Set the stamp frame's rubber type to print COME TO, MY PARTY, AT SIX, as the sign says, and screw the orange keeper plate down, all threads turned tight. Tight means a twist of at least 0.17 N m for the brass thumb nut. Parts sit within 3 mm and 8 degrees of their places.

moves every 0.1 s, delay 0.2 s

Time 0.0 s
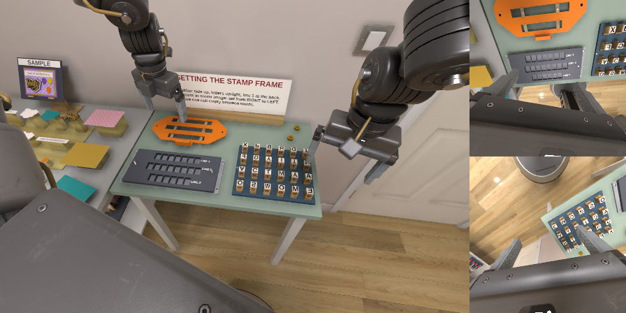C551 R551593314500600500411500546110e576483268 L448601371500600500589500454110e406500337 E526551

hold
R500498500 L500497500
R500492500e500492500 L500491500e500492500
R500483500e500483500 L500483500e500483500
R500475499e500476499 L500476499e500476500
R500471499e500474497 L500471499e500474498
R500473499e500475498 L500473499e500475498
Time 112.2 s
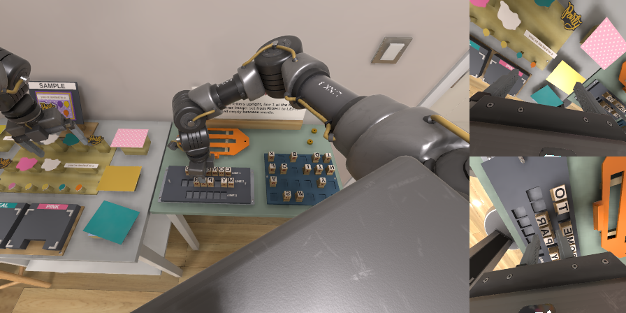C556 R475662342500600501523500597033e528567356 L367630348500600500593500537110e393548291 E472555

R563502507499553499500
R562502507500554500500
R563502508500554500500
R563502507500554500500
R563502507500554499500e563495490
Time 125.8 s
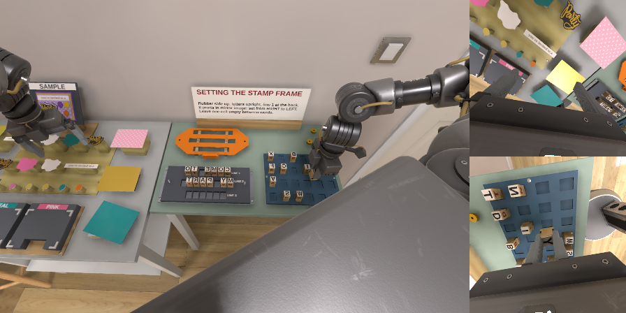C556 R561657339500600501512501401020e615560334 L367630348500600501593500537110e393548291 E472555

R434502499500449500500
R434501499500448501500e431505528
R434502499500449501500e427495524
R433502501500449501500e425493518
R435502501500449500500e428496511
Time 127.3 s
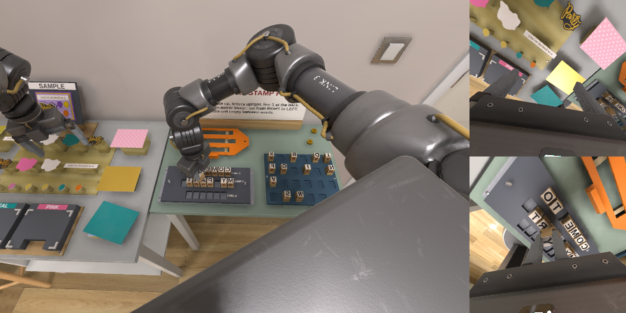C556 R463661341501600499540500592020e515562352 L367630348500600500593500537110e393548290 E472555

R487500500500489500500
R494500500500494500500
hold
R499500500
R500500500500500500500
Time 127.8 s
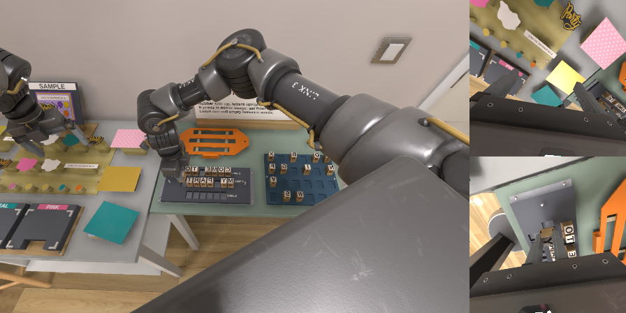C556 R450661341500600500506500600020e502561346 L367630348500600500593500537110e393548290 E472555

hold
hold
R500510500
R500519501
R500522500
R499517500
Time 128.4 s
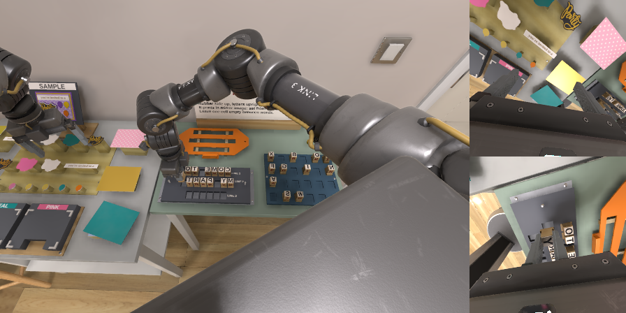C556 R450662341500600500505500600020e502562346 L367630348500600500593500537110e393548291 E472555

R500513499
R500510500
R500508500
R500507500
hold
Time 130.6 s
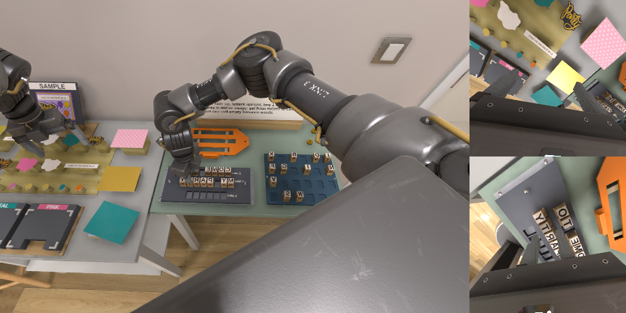C556 R464663341500600500545500589033e516565352 L367630348500600500593500537110e393548291 E472555

R545502500499553499500e544509511
R545502500499552499500e543506509
R546501500500553500500e541498508
R546501500500553500500e541497506
R546501500500553500500e544500504
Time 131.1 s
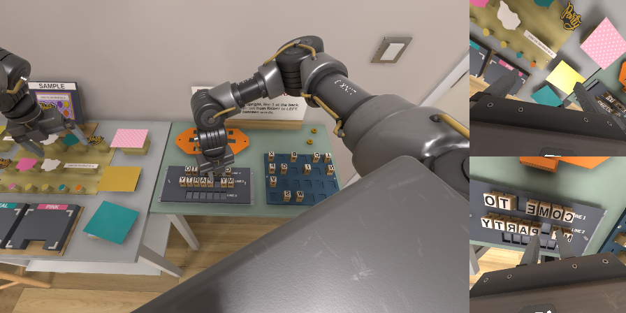C556 R484663341500600500596500529033e534569357 L367630348500600500593500537110e393548291 E472555

R546502500500553500500e546504501
R546502500500553500500
R546502501499553500500
R545502500499552499500
R544501500500552499500
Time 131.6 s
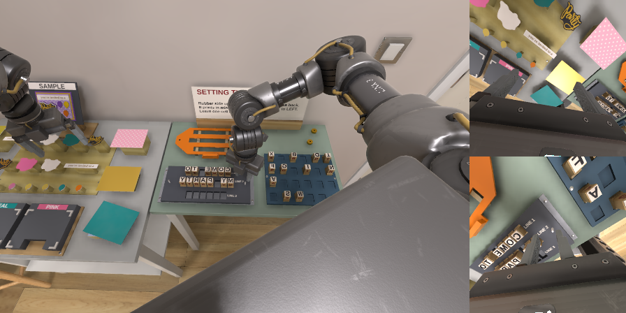C556 R507664341500600500581501442033e557569358 L367630348500600500593500537110e393548290 E472555

R543501500500550500500
R539501500500545500500e542496490
R530501500500534500500
R519501501500522500500
R509501500500512500500
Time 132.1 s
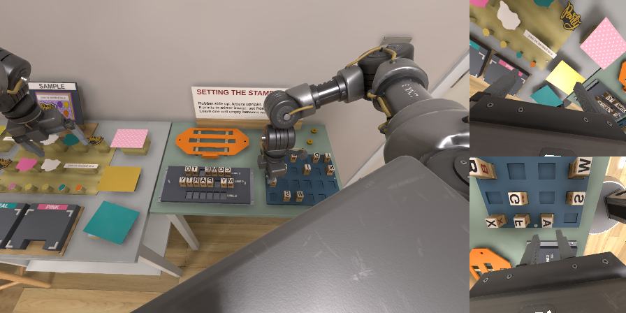C556 R528665340500600500512500401033e580570353 L367630348500600500593500537110e393548291 E472555

R504500500
R501499500500502500500
hold
R500500500
hold
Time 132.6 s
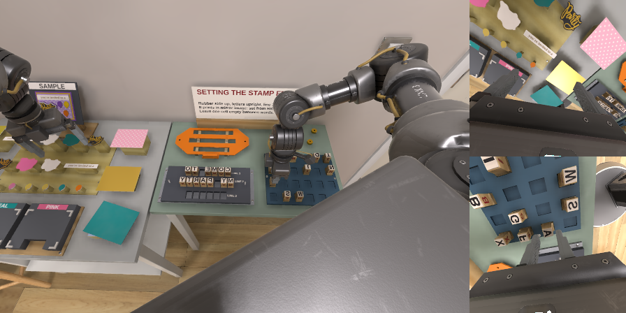C556 R532665341500600500495500400033e586570351 L367630348500600500593500537110e393548290 E472555

hold
R500510499
R500519499
R501521499
R500516500
R500509500
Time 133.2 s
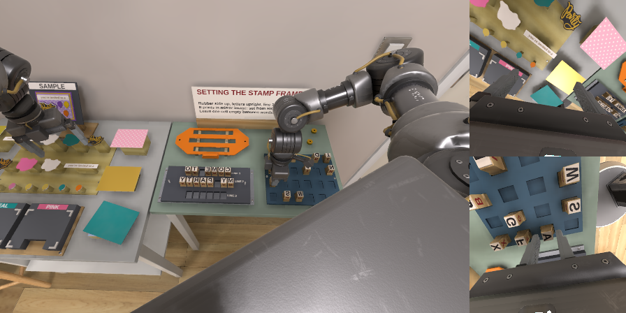C556 R532670340500600500495500400033e585572350 L367630348500600500593500537110e393548291 E472555

hold
hold
R500499500500500499467
hold
R500500500
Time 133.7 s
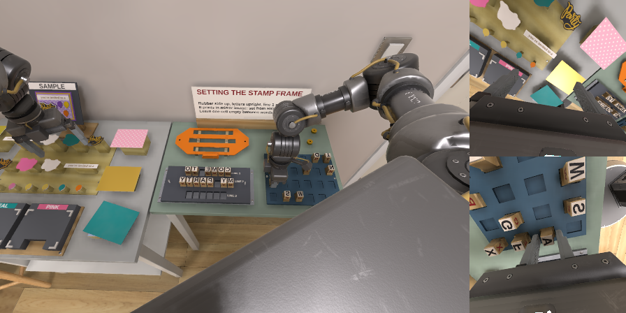C556 R532673341500600500496500400030e584574350 L367630348500600500593500537110e393548291 E472555

hold
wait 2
R500490499
R500479499500498500500
R499468500500488500500
R496464499500476500500
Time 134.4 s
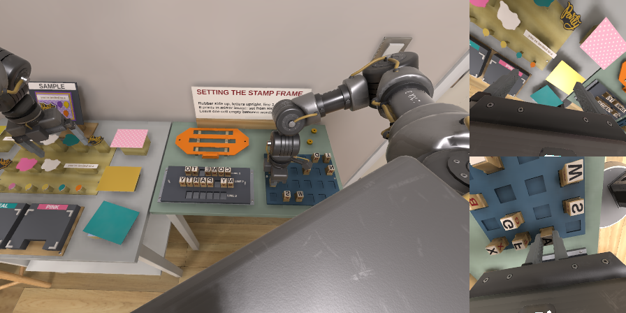C556 R532671340500600500496500400020e584574350 L367630348500600500593500537110e393548290 E472555

R488470497500463500500e489482508
R480482494499454500500e475482512
R474494493499449500500e466486513
R472500493500448500500e465494511
R472502492500449500500e467501508
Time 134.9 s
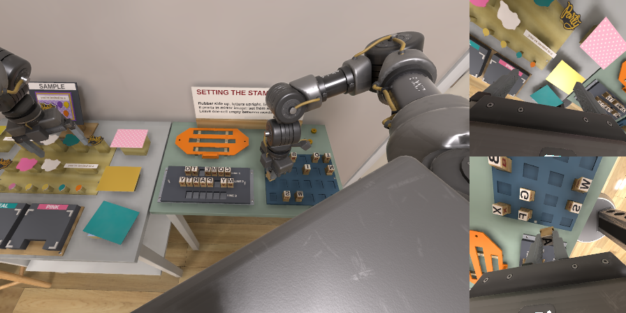C556 R526658339500600500549500413020e581565354 L367630348500600500593500537110e393548291 E472555

R473502491500449500500e466503506
R473502491500449500500e467502505
R473503491500448501500e467502503
R472503492500448501500
R472502492500448500500
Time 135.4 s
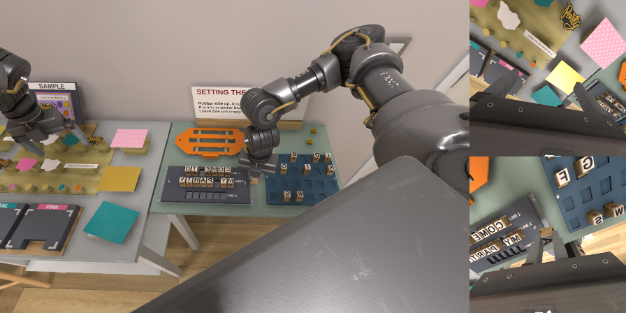C556 R512659335500600500598500483020e563564358 L367630348500600500593500537110e393548291 E472555

R472502491500448500500
R473502491500448500500
R473502491500449500500e467499498
R473502492500448500500e466497497
R474502492500451501500e470495497
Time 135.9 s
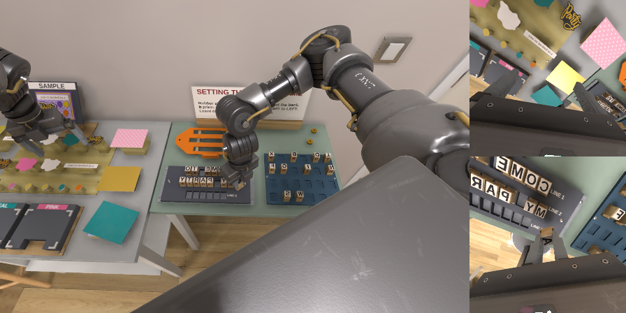C556 R497660331500600500569500572020e544565358 L367630348500600500593500537110e393548290 E472555

R476502493500455501500e474498496
R482501495500467500500
R489501497500479500500
R495500499500489500500
R498500499500494500500
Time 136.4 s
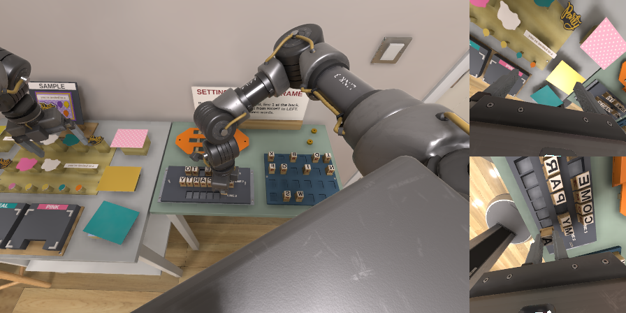C556 R487661328500600500513500599020e533564357 L367630348500600500593500537110e393548291 E472555

R499500499500497500500
hold
hold
hold
R500509500
R500519500
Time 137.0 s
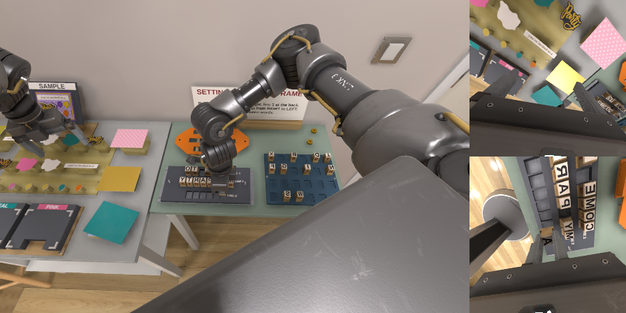C556 R486661328500600500505500600020e531564357 L367630348500600500593500537110e393548291 E472555

R501522500
R500517500
R500512500
R500510500
R500509500
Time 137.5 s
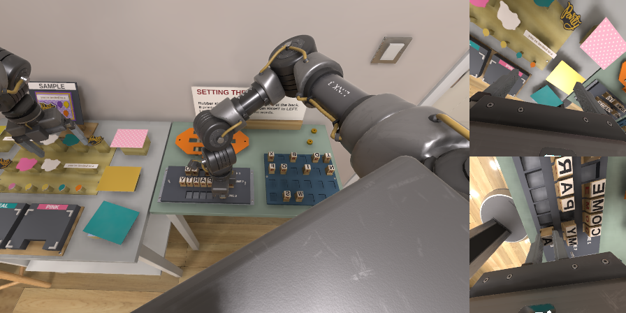C556 R486668328500600500505500600020e531569356 L367630348500600500593500537110e393548290 E472555

R500508500
R500505500
hold
hold
R501501500500500500513
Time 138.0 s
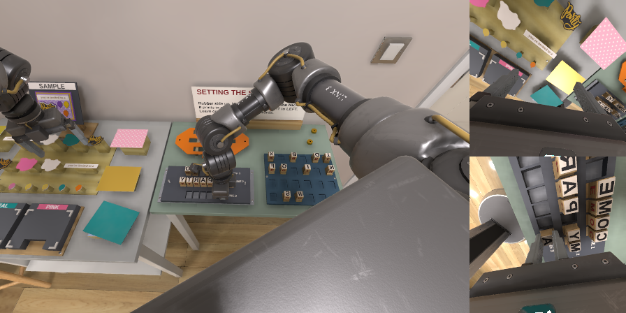C556 R486672328500600500505500600020e531572355 L367630348500600500593500537110e393548290 E472555

hold
hold
hold
hold
hold
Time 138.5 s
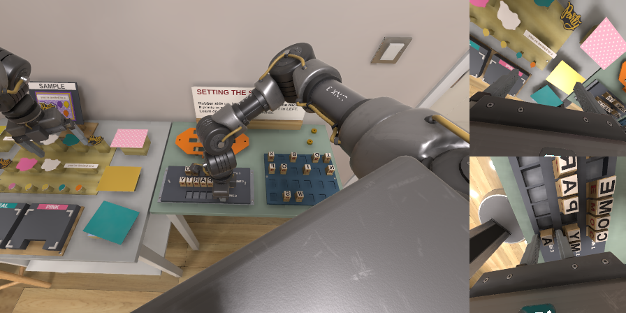C556 R487673328500600500505500600033e531572355 L367630348500600500593500537110e393548290 E472555

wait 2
R500489500
R503479501
R517474507500505500500
R534477513500513500500
R549486519500530500500e554486509
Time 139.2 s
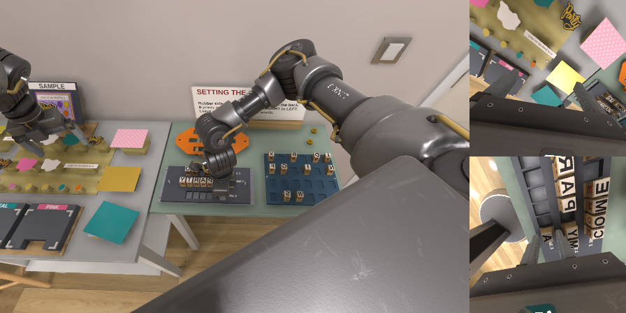C556 R487667328500600500505500600033e534568357 L367630348500600500593500537110e393548290 E472555

R554496521500544500500
R557501522500552500500
R557502522500553500500
R556501521500553500500
R556501522500554500500e562496486
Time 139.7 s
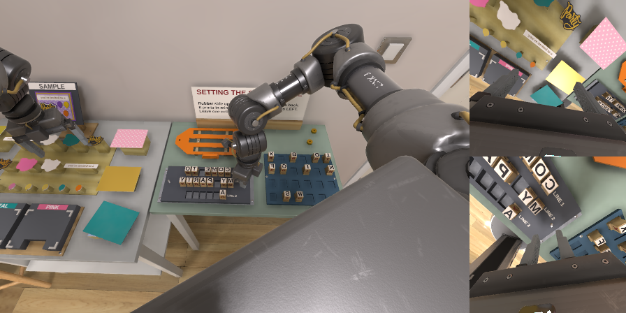C556 R512663337500600500563500578033e564564357 L367630348500600500593500537110e393548290 E472555

R555501522500553500500e559494483
R556502522500554499500e558494480
R555502521500553500500e553494477
R555502522500553500500e550493475
R556501522500553500500e545493474
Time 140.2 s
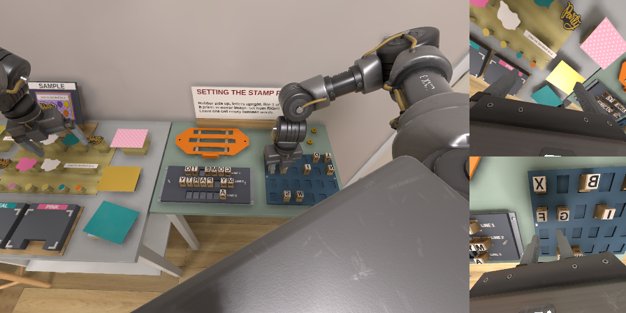C556 R537663347500600500600500505033e589562351 L367630348500600500593500537110e393548290 E472555

R555501522500553499500
R556501521500553499500
R556501522500553500500
R553501521501551500500
R549501519500547500500
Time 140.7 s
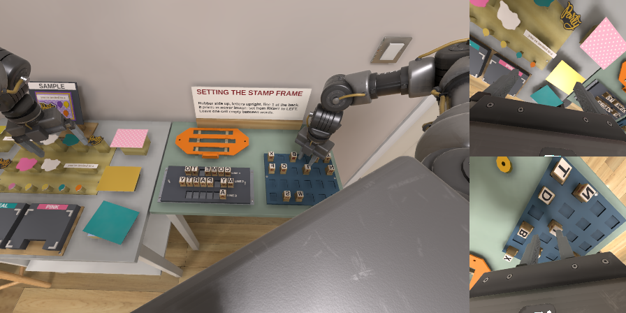C556 R565664357500600500565499424033e610559338 L367630348500600500593500537110e393548291 E472555

R537501515500535499500
R524500510500523499500
R511500505501512500500
R505500502501506500500
R502500500
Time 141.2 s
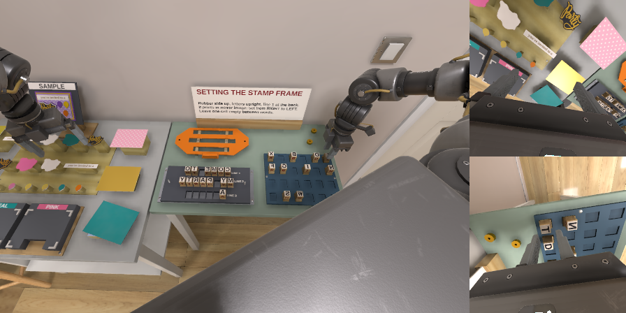C556 R586665365500600499501499400033e619558330 L367630348500600500593500537110e393548291 E472555

hold
hold
hold
R500509500
R500518499
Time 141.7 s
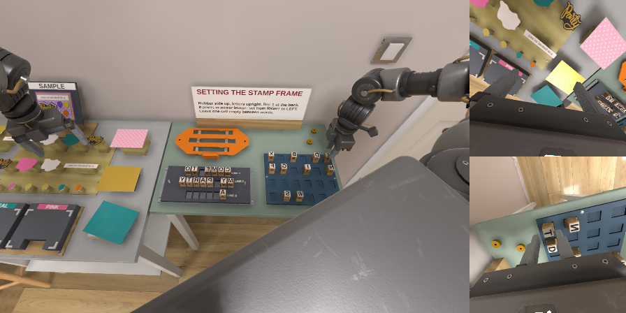C556 R588665366500600500495500400033e620558329 L367630348500600500593500537110e393548290 E472555

R501521499
R500516500e494504505
R500509500
hold
hold
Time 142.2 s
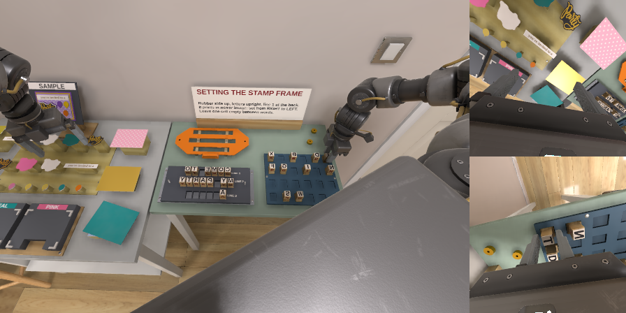C556 R588673366500600500496500400033e617561331 L367630348500600500593500537110e393548290 E472555

R500499499500500500467
hold
hold
hold
hold
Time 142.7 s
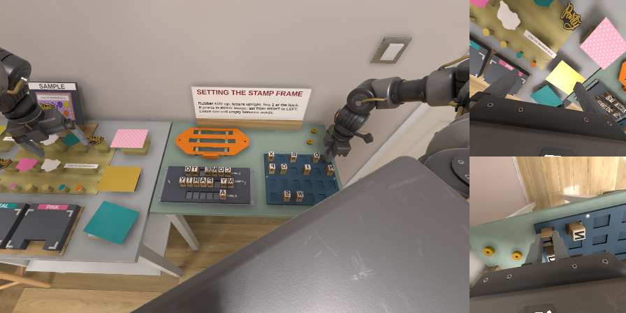C556 R588673366500600500496500400020e617561331 L367630348500600500593500537110e393548290 E472555

hold
R499490500
R498479500
R492464497
R483457493500498500500
R465469487499486500500
R451488482499471500500
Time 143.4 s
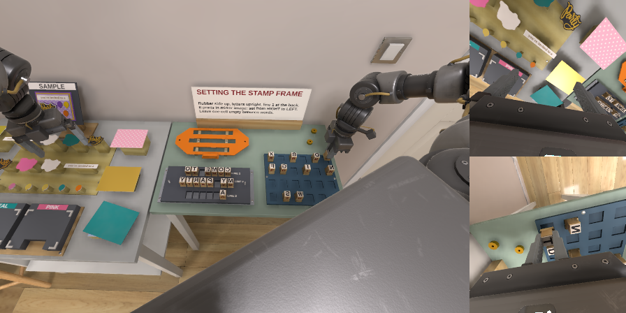C556 R587665365500600500495500400020e619558329 L367630348500600500593500537110e393548290 E472555

R442500479499458500500e472504526
R442503479500453500500e467504528
R443502480500450500500
R445502479500450500500
R445502478500449500500
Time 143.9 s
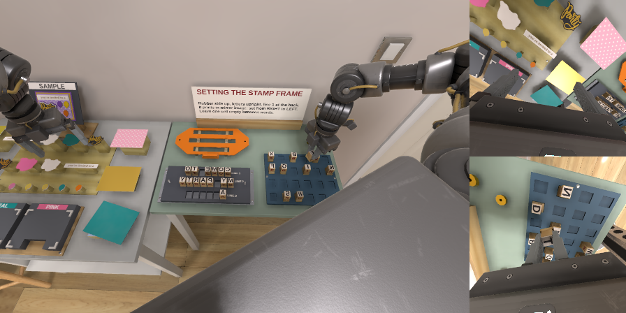C556 R564658357500600500545500411020e612557337 L367630348500600500593500537110e393548290 E472555

R444502478499449500500
R444502480499450500500e446505526
R443502480499450501500
R444502480500450501500
R444502478500449500500
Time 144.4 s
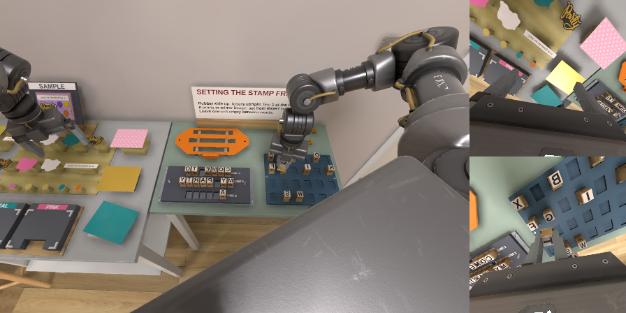C556 R536659348501600500597499477020e589561351 L367630348500600500593500537110e393548291 E472555

R445502478500449500500
R445502479500450500500e435503507
R445502480500450501500e435501502
R445501480500450501500
R447501480500452501500
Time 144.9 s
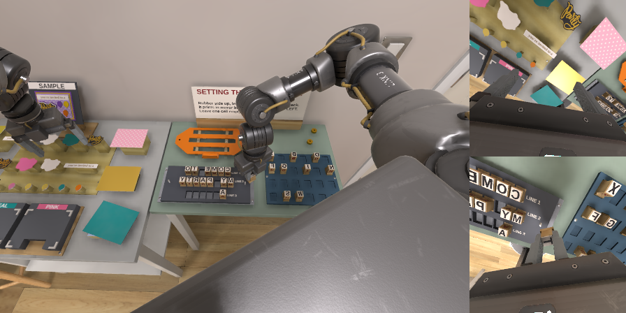C556 R508660338501600500579500561020e558564359 L367630348500600500593500537110e393548291 E472555

R451501482500456500500
R464501487500468500500
R478500492500480500500
R489500496500489501500
R495500498500494501500
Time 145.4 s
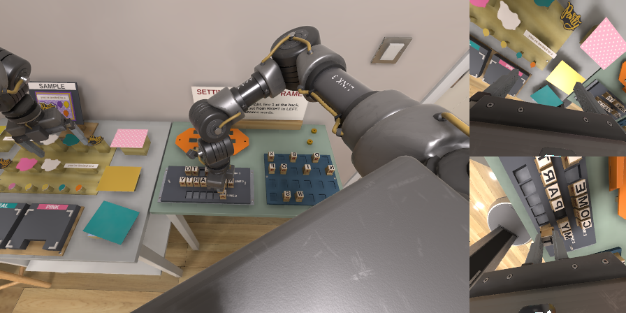C556 R484661329501600500516500599020e530565357 L367630348500600500593500537110e393548291 E472555

R498500499
R499500499500499500500
hold
hold
hold
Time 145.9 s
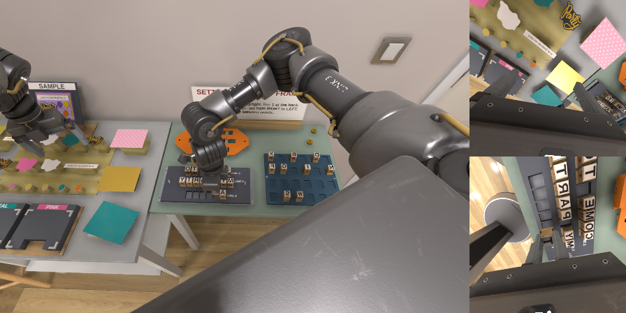C556 R480661328500600500505500600020e526564356 L367630348500600500593500537110e393548290 E472555

hold
R500509500
R500518500
R500521500
R500517501
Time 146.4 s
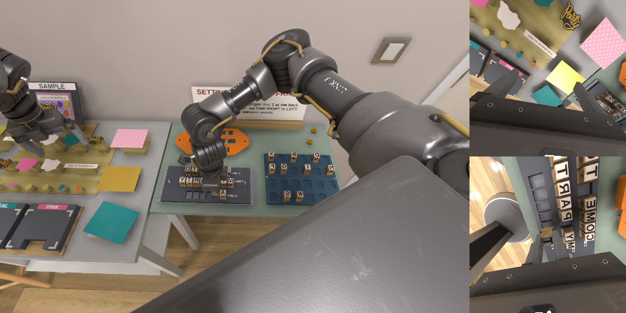C556 R480663328500600500504500600020e526565356 L367630348500600500593500537110e393548291 E472555

R500513500
R501510499
R500508500
R500508500
hold
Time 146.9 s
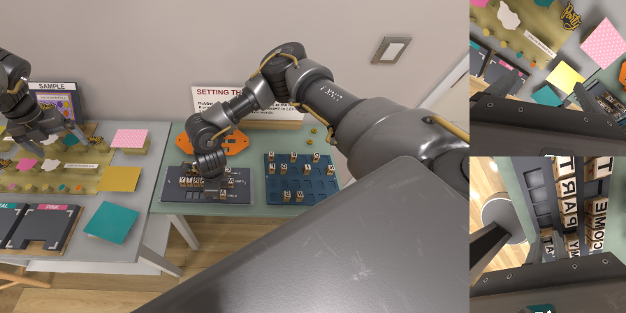C556 R480671328500600500504500600020e526571354 L367630348500600500593500537110e393548291 E472555

hold
hold
R500501500500500500513
hold
hold
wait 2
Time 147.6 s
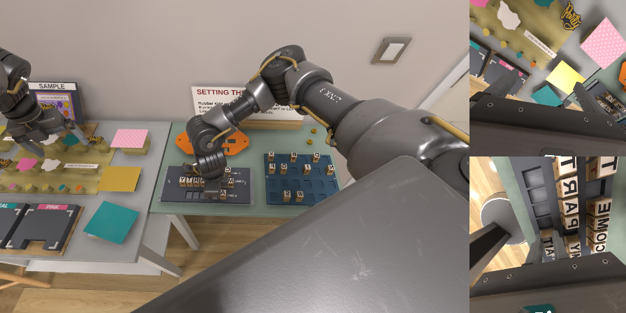C556 R480672328500600500504500600025e526573354 L367630348500600500593500537110e393548291 E472555

hold
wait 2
R500490500
R502480500500502500500
R510474500500513500500e509481507
R520477499500526499500
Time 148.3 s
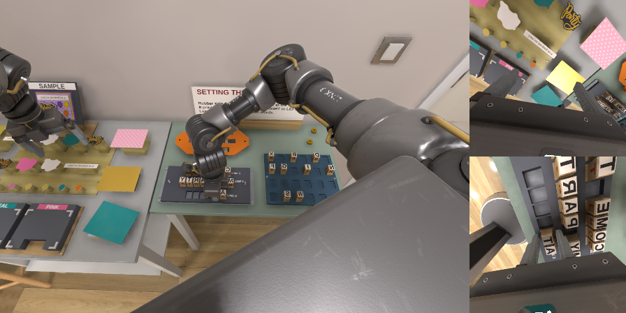C556 R480670328500600500505500600033e526572354 L367630348500600500593500537110e393548290 E472555

R529486499500538499500
R533496499500546500500
R535501500500551500500
R535502500500552500500
R535502499500552500500e534504502
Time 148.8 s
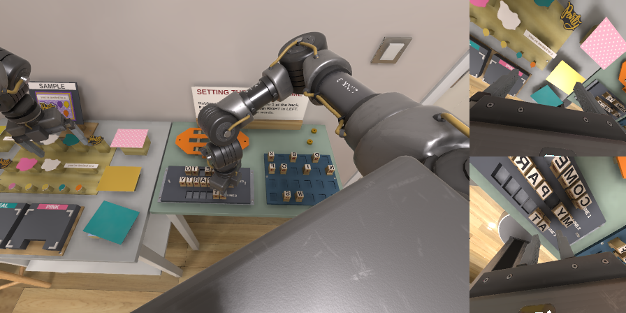C556 R492663328500600500557500582033e536567357 L367630348500600500593500537110e393548291 E472555

R535502499500552500500
R535501499500551500500
R535501499500551500500
R535502499500551499500
R534502500500551499500e536500497
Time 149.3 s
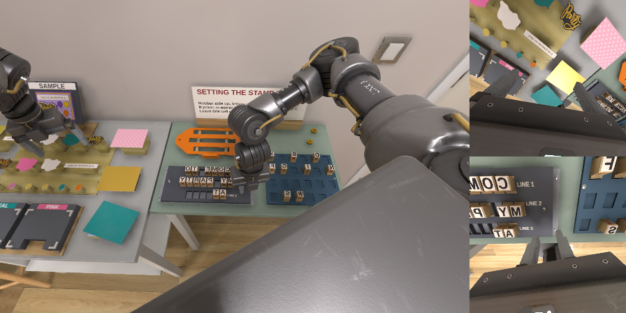C556 R509663327500600500600500507033e554570358 L367630348500600500593500537110e393548291 E472555

R534502499500551500500e537498495
R535501499500552500500
R535501499500552500500
R535501500500551500500
R533502499500549500500
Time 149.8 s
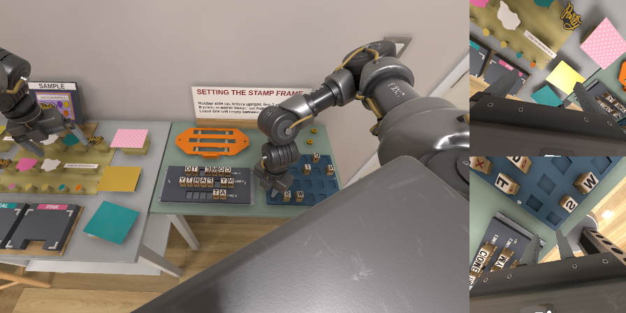C556 R527664327500600500568500427033e573571355 L367630348500600500593500537110e393548291 E472555

R530501499500544500500
R522501499500533500500
R514500499500522500500
R507500500500512500500
hold
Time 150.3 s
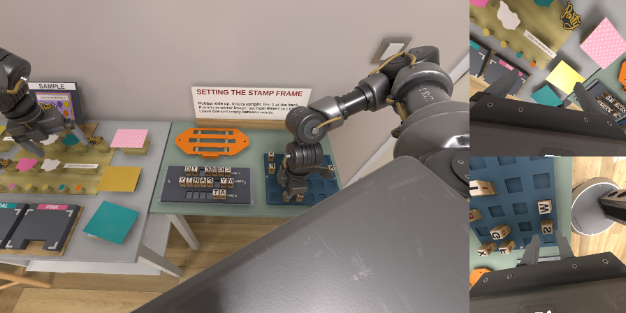C556 R541665326500600500501500400033e592570348 L367630348500600500593500537110e393548291 E472555

hold
R500500500500500500500
Re497496502
hold
hold
hold
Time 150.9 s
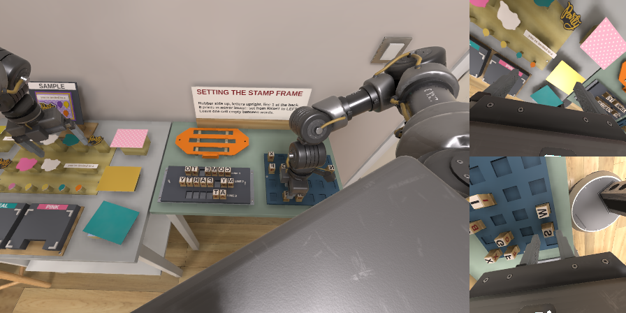C556 R542665326500600500496500400033e593569347 L367630348500600500593500537110e393548291 E472555

R500510500
R501519499500501500500
R501521499
R500516500
R500509500
